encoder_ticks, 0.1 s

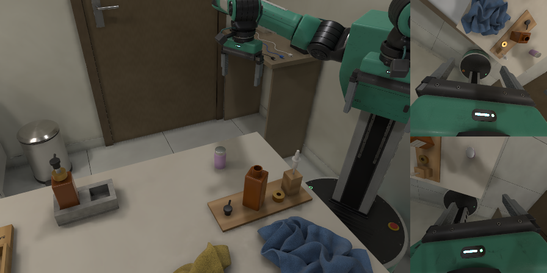R joints 143 71 -122 119 -67 98 -134, 439 -375 287, 0 0 -100, 0 -100 0, 110. L joints 122 20 -96 84 -61 98 -115, 572 45 374, 0 0 -100, 0 -100 0, 110. Torso joints 564. Base. Camera 1235 117 740, -63 -50 -60, -62 78 -1
3670,2854,662,3407,1283,3168,519,110,3435,2276,951,3007,1357,3161,734,110,564,0,0,2048

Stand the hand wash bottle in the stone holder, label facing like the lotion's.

3669,2853,662,3407,1283,3168,519,110,3435,2277,951,3007,1357,3161,734,110,564,11,-28,2117
